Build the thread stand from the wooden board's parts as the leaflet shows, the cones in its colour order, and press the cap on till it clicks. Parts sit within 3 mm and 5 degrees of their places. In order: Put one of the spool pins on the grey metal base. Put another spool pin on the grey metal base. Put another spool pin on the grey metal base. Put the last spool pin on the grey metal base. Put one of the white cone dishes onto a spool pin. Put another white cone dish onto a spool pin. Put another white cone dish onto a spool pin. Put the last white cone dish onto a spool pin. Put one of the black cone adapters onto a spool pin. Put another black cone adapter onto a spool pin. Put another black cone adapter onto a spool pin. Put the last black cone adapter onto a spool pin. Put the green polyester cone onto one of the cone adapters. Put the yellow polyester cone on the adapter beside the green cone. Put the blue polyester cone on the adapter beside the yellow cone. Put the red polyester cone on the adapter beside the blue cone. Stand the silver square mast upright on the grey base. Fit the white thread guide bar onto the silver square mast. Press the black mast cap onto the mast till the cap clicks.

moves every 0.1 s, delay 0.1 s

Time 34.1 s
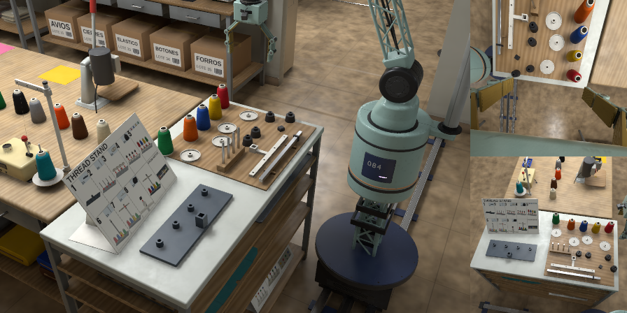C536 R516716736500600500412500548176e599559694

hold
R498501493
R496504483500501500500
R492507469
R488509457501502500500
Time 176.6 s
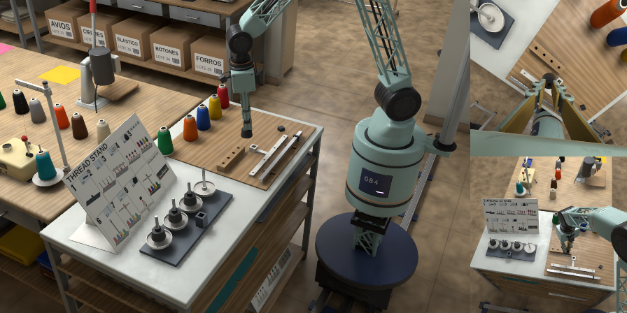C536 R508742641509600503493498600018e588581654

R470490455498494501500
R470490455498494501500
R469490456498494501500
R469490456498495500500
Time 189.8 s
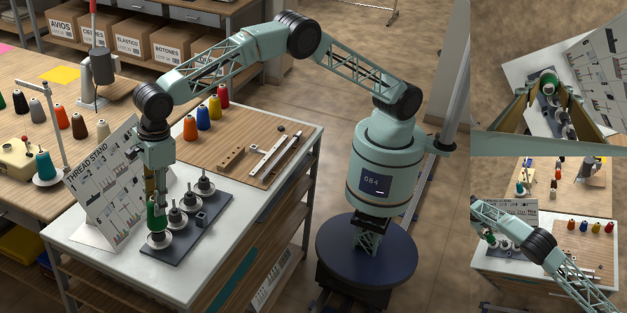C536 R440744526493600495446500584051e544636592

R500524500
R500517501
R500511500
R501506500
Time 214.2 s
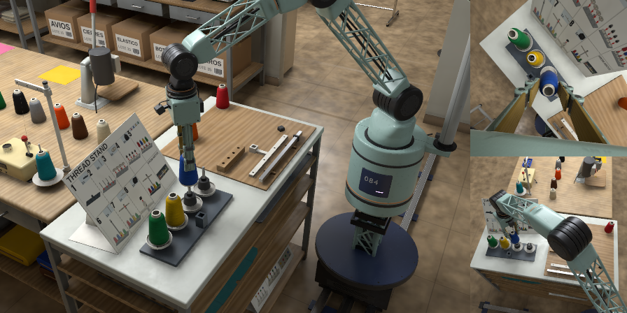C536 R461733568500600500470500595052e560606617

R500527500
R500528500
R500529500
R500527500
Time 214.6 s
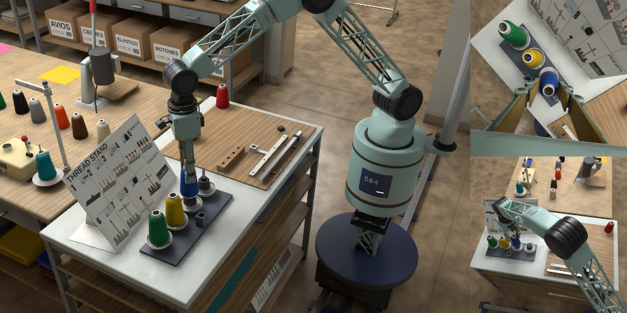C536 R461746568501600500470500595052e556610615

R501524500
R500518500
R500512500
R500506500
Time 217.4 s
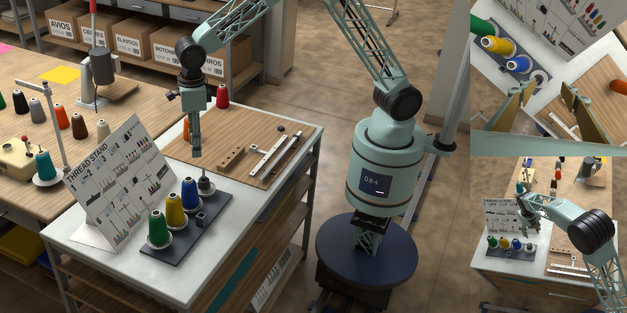C536 R466738605499600499486501599078e566595638

R506500553501507499500
R507501553502507499500
R507501553502507499500
R507500553502507499500
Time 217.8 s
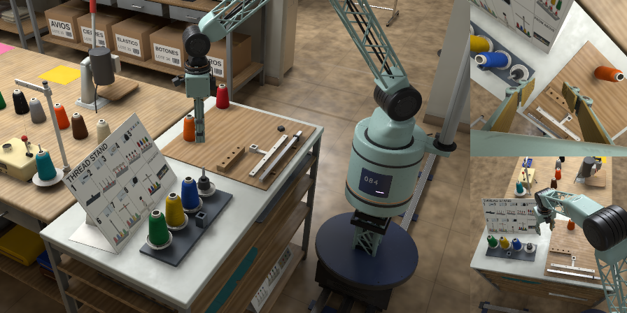C536 R469738629499600498496502600078e569592650

R506501553502506499500
R507500552502506500500
R507500553502507500500
R507500552502507499500
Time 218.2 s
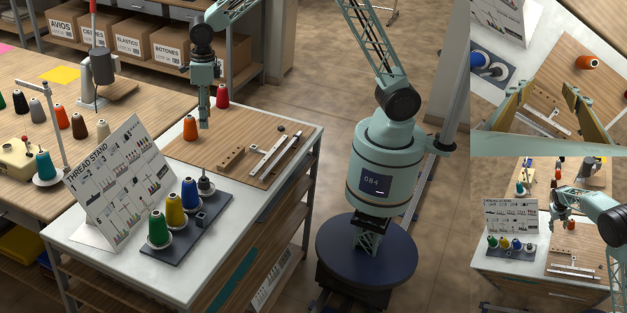C536 R472738652499600498506502600078e572589661

R506501552502507499500
R506501552502506500500
R507500553502506500500
R507500553502507500500
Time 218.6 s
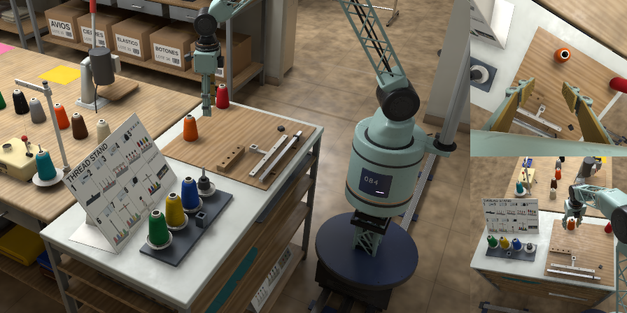C536 R475738676500600498516502599078e574588672

R506500552502507499500
R506500553502507499500
R506501553502507500500
R507501552502506500500
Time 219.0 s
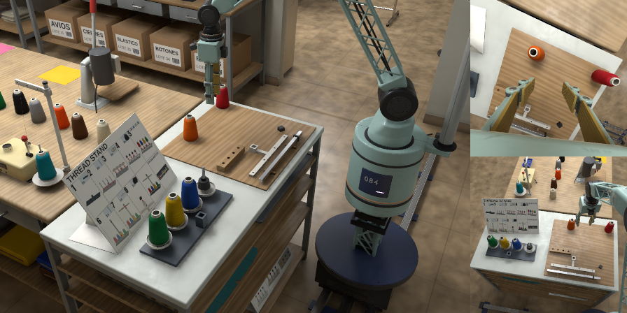C536 R478738699500600498527502596078e575588683

R507500553502506500500
R506500553502507500500
R506500552502507500500
R506501552502507499500
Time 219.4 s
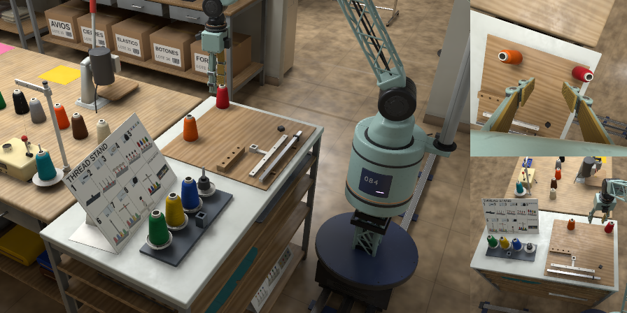C536 R481738723499600498537502593078e576590694

R507501553502507499500
R506503551502506500500
R505510543502505500500
R503518533502504500500
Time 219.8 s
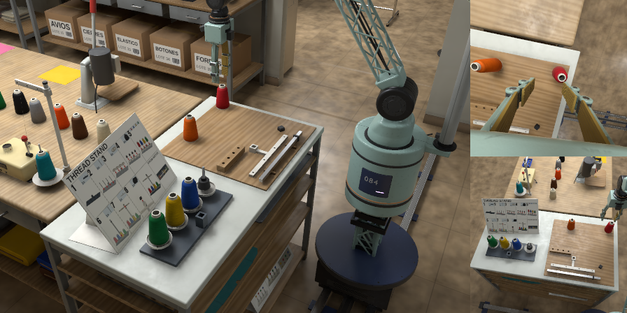C536 R484739745499600498546502589078e575593705

R501521517
R501516505502501500500
R500510499
R499506499
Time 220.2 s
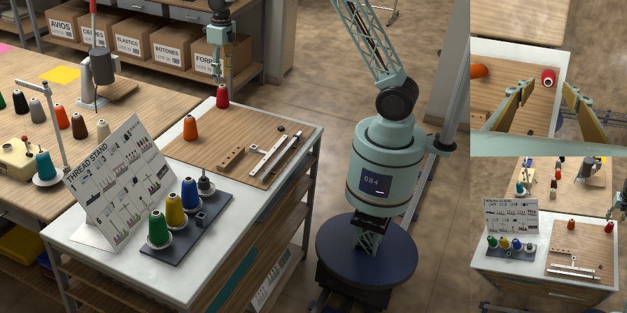C536 R485747752500600499549501587078e572596708

hold
hold
hold
R500509499
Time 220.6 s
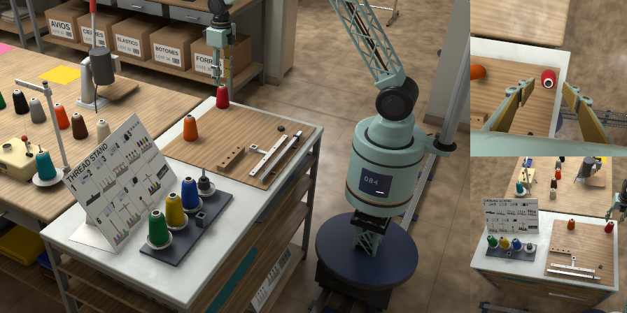C536 R485748752500600500549500587078e572596708

R500520499
R499527500
R500527500
R500523500
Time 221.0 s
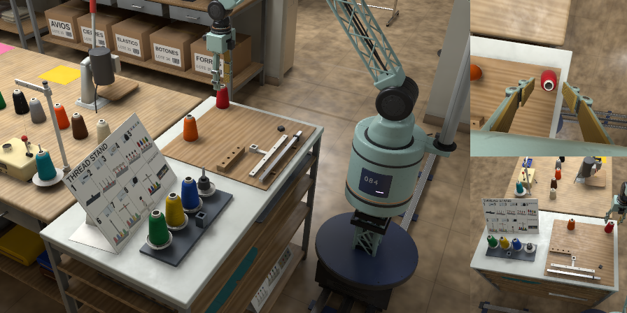C536 R485757752500600500549500587078e567600710

R500516500
R500508500
R500505500
hold
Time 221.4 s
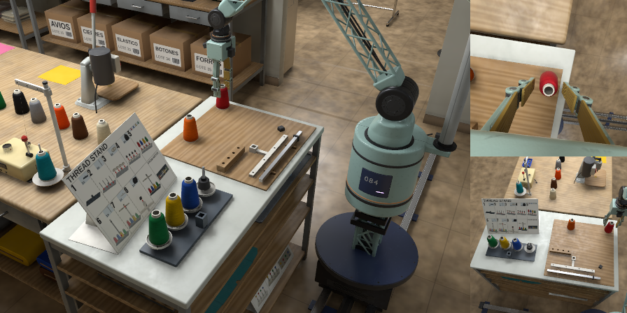C536 R485763752500600500549500587078e565602711

hold
hold
R500500500500500500460
R500500500500500500460
R500500500500500500460
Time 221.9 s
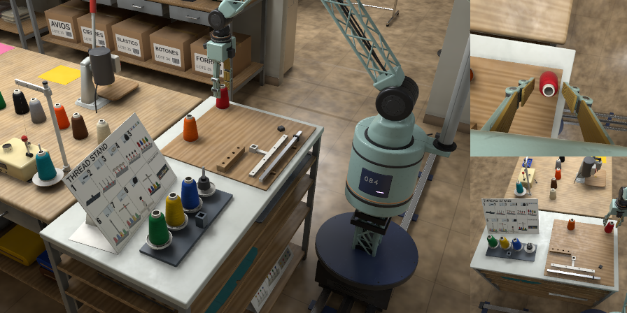C536 R485763752500600500549500587073e565602711

R500500500500500500460
R500500500500500500460
R500500499500500500490
R500494499500500500490
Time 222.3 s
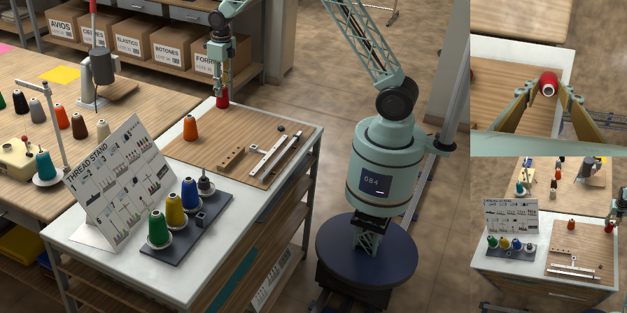C536 R485763752500600500549500587052e565602711

R500483500500500500490
R500473491500498500500
R498469474500496500500
R496474459500495500500
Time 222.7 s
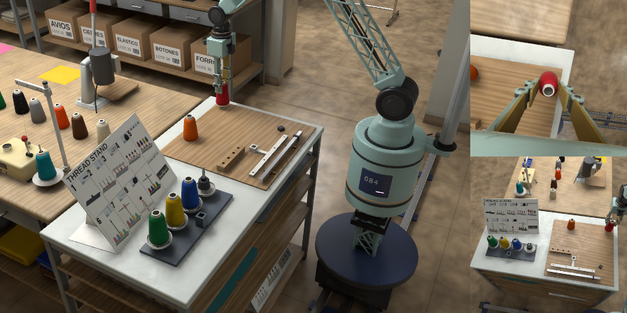C536 R485755748499600500547501588051e570597706

R496482450500493499500
R496488446499492499500
R495489445499492499500
R496489446499492499500
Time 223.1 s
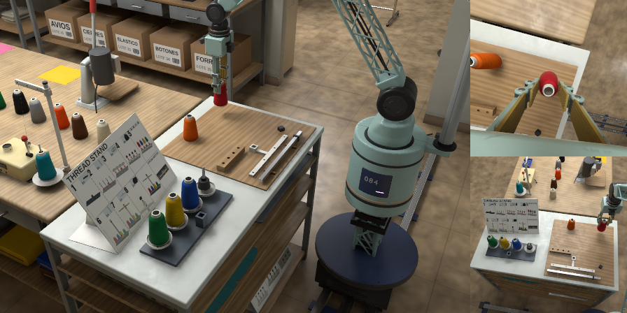C536 R483747726499600502537499593051e573591692

R496489446498492500500
R496488446498492500500
R495489445498492500500
R495490445498492499500
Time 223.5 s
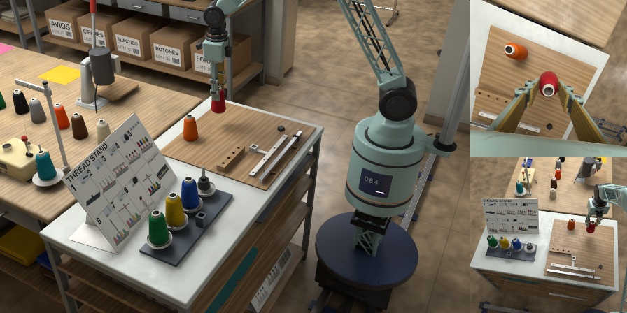C536 R481742702499600502525498597051e575588680

R496489446498492499500
R495489445497493500500
R495489445498493500500
R496489446498492500500
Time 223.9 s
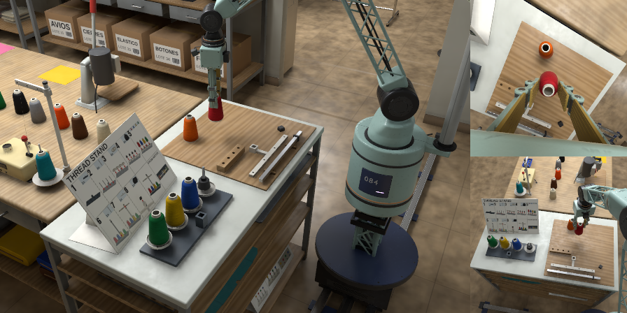C536 R479737678500600502514498599051e577586669

R495489446498492500500
R495488446498492500500
R495489445498492500500
R495489445498492500500
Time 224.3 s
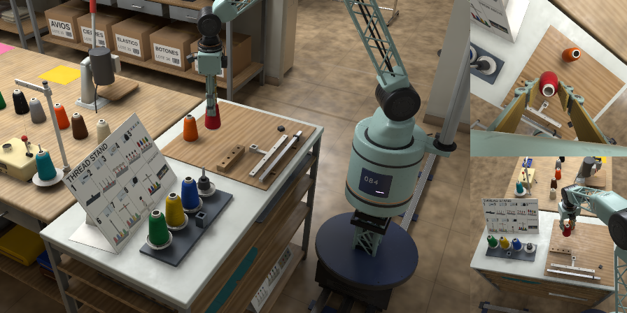C536 R477733654500600502502498600051e578586658

R495489445498492500500
R496489446498492500500
R495489446498492500500
R495489446498492500500
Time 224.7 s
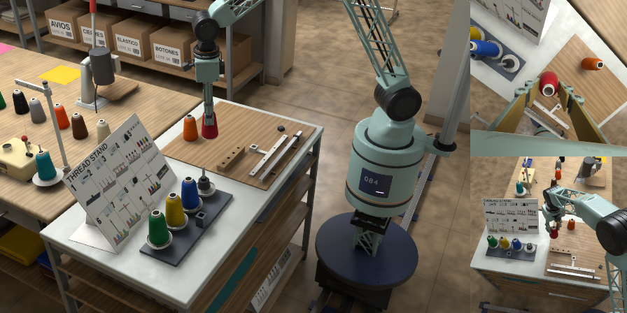C536 R476727630500600502489498599051e577587647

R494490446498493500500
R495489445498493500500
R495490445498492500500
R496495450499492500500
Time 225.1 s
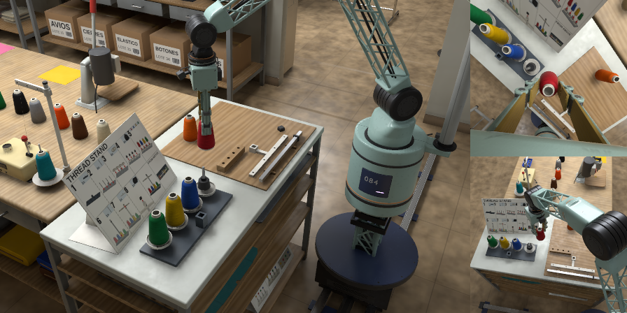C536 R474723606500600501478499598051e575590637

R496504456499493500500
R496512469498496500500
R498516486
R499514499
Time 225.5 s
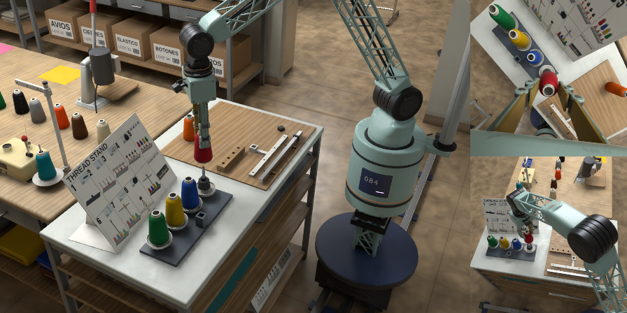C536 R472725589501600502470498595051e571594629

R500508502
R500503501
hold
hold
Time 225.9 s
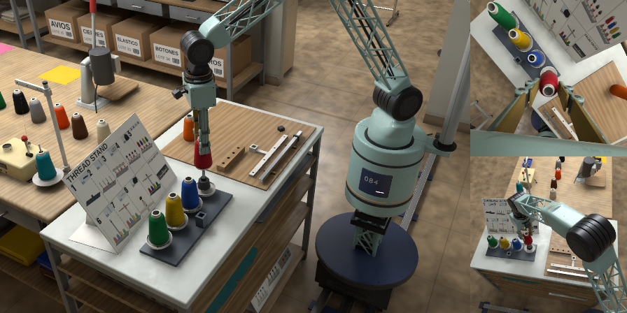C536 R472729589500600500470500595051e571594630

R499509500
R499519500
R499527500
R500528500
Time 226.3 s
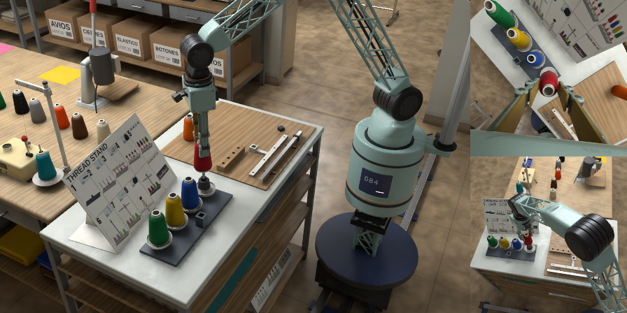C536 R472734589500600500470500595051e568596628

R500529500
R501528500
R501527500
R500523500
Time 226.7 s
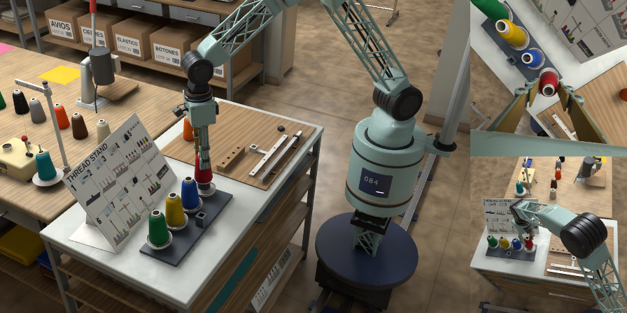C536 R472747589501600500470500595051e563600626

R500517501
R500512500
R500507500
R500504500
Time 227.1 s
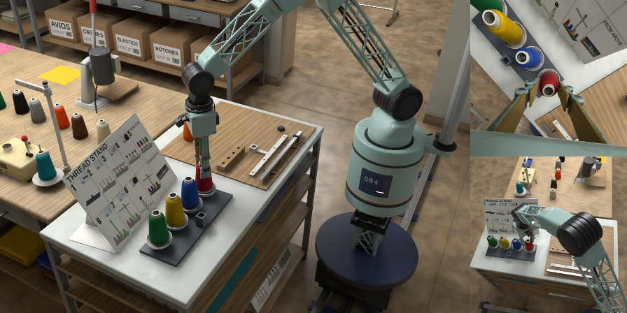C536 R472755589500600500470500595051e561602625

hold
hold
hold
R500500500500499500520
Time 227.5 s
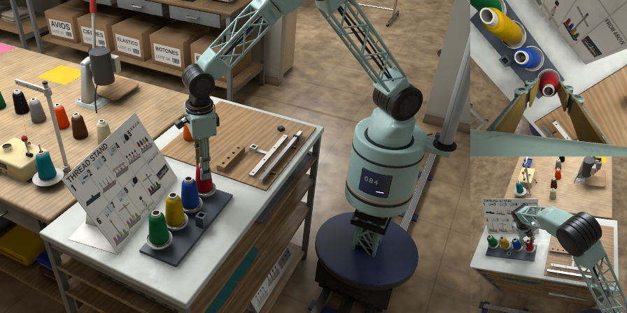C536 R472755589500600500470500595051e561603625

hold
hold
hold
hold
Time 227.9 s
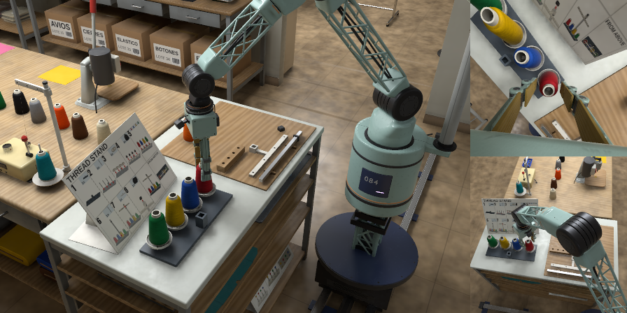C536 R472755589500600500469500595072e561602625

hold
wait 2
R500489500
R501476500
R504462502
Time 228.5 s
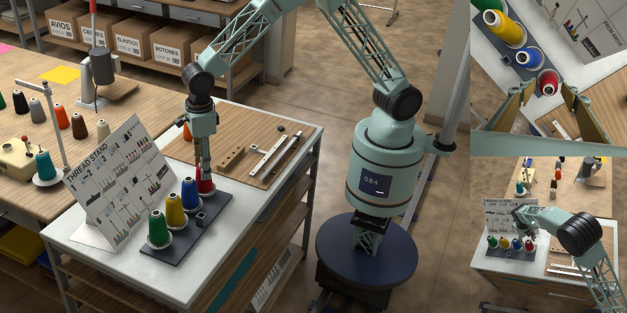C536 R472750589500600500469500595072e563600626

R508460506500498500500
R522476517501493499500
R536499527501489498500
R542512530501488498500
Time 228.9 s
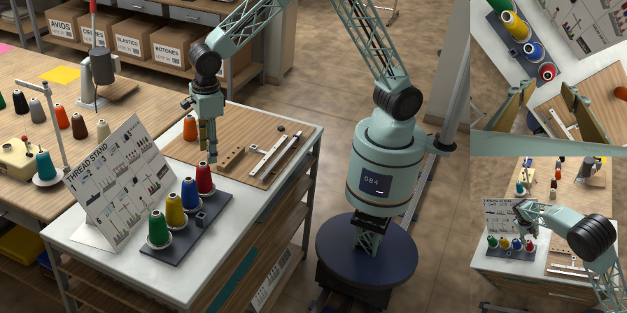C536 R481741596500600500460500592072e574592632

R543513531501488498500
R542513531501487497500
R542513531502487497466
R543514531502488497500
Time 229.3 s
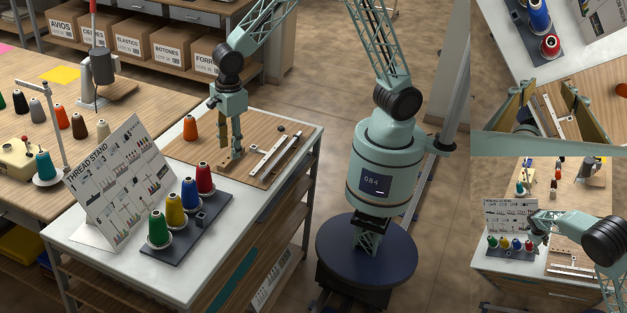C536 R500746609501600501443500582072e584585639

R543514530502488497500
R542514531503488497500
R542513531503487497500
R542513531503487497500
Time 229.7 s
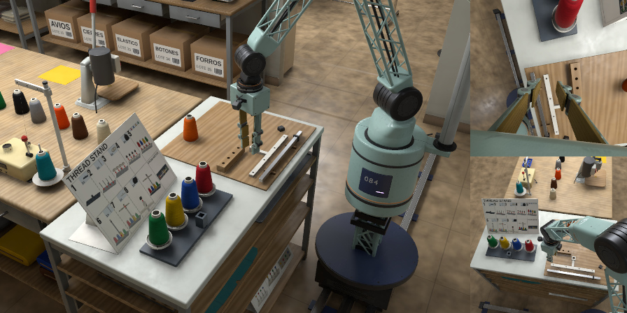C536 R519753623502600503428499570038e592580644

R542514531502488497500
R542514530502488498500
R540515530503488498500
R535520524503490498500
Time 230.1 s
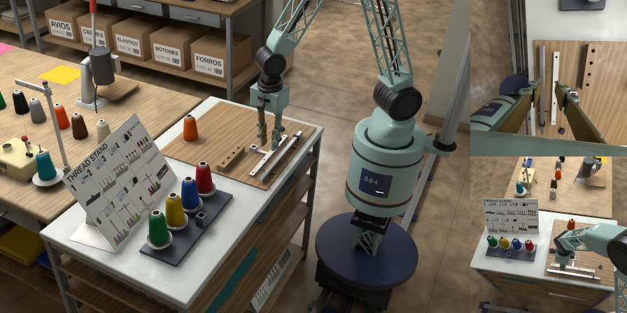C536 R537759636503600505417499555038e598577649

R525525519502493498500
R513523510502496498500
R504517503
R500510499
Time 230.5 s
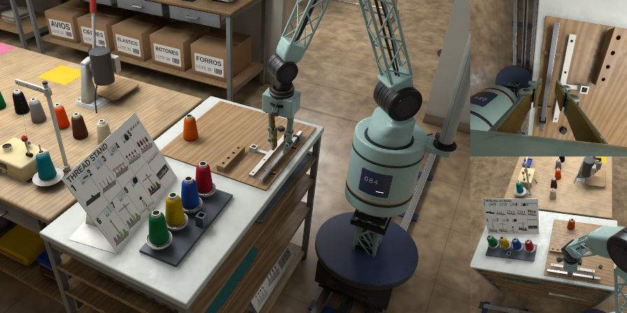C536 R544769642504600507413500549038e593579649

R500505500
hold
hold
hold
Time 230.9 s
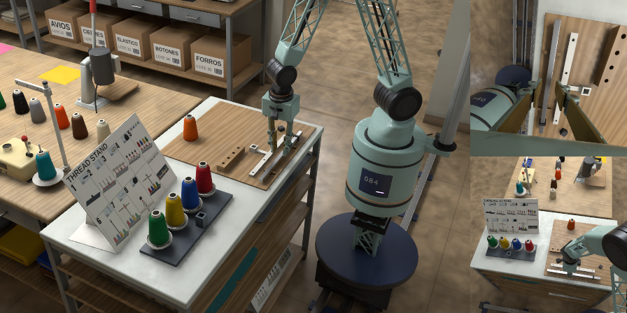C536 R544770642504600508413500549038e591580648

R500510499
R500520499
R499522500
R500517501
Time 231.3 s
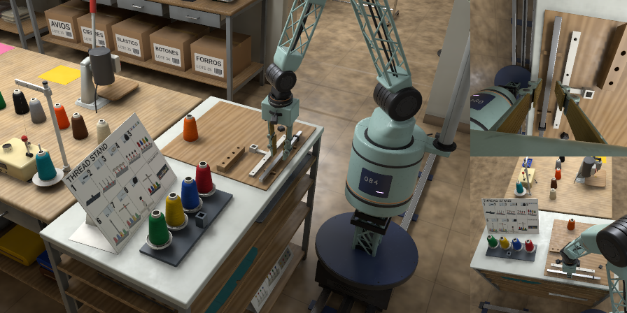C536 R544777641505600508413500549038e584584646

R500510500
R500505499
hold
hold
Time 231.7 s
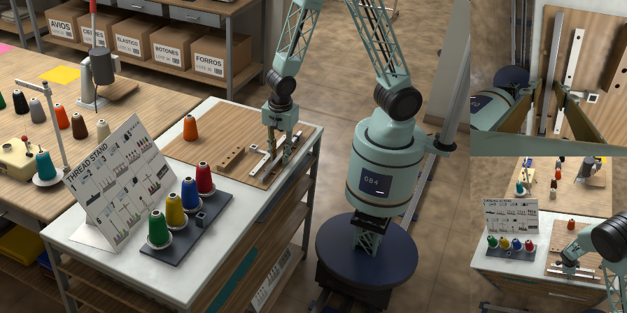C536 R544780641504600508413500549038e581585645

hold
R500500500500500500462
hold
hold
hold
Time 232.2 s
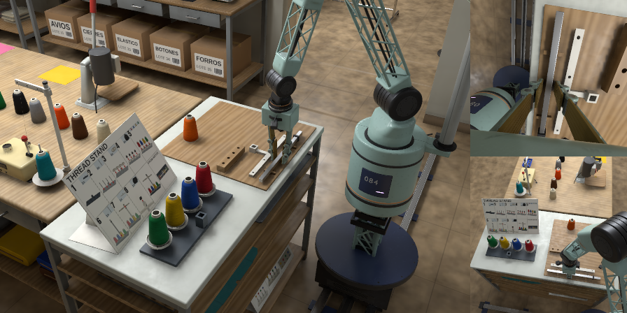C536 R544780641504600508413500549019e581585645

hold
hold
R500498500
R500489500
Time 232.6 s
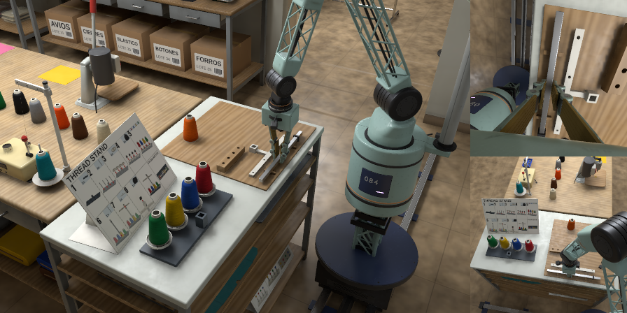C536 R544780641504600508413500549015e581585645

R499478499501499500500
R493470491504495498500
R486469482508491495500
R482476476512489494500
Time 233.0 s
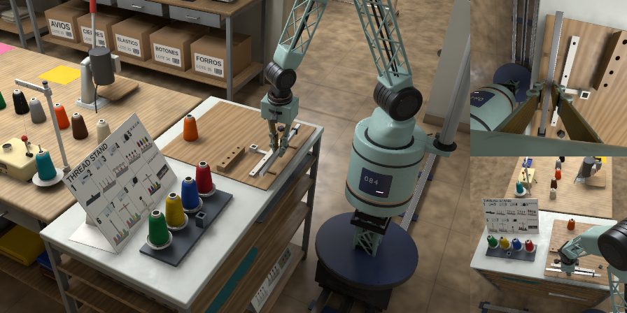C536 R541768637506599513409500542015e590581643

R480484473513488495500
R480488472513487496500
R480488473513486496500
R479488473512486497500
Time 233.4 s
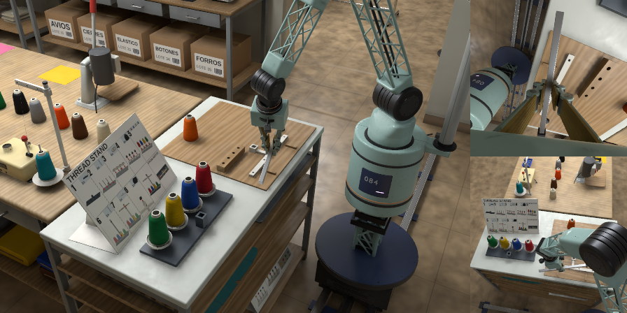C536 R532761626509594534403500524015e586586628

R479488473513486498500
R480488473513486499500
R480488473514487500500
R480487473514487501500
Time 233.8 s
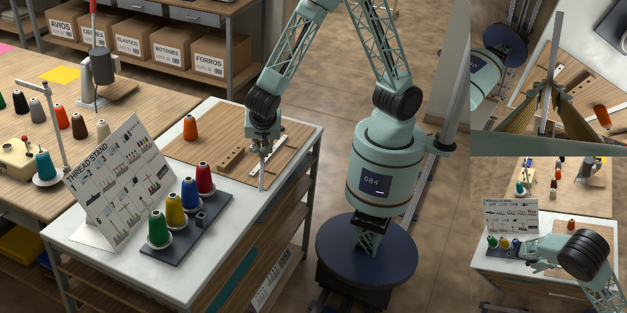C536 R523755614503585552400501504015e583592613

R479487472514486502500
R479487473514485502500
R479488473514485503500
R479488473514486504500
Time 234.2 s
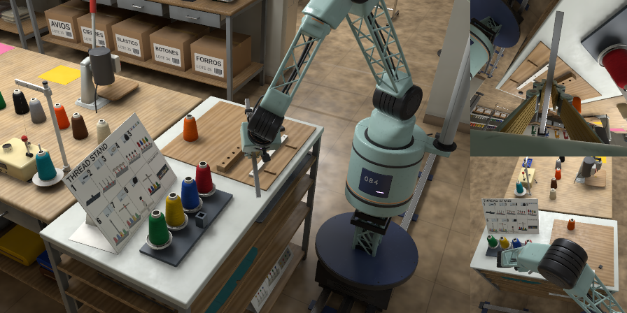C536 R514749602489573567401501483015e583599598

R480487472514486504500
R479487472514486505500
R479487472513486506500
R480488473513485506500
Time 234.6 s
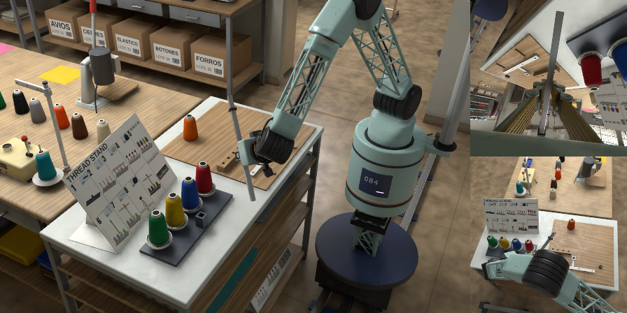C536 R505743590471558576407500464015e584607585

R479487473513485507500
R479487472513485508500
R479487472512485508500
R480487472512485509500
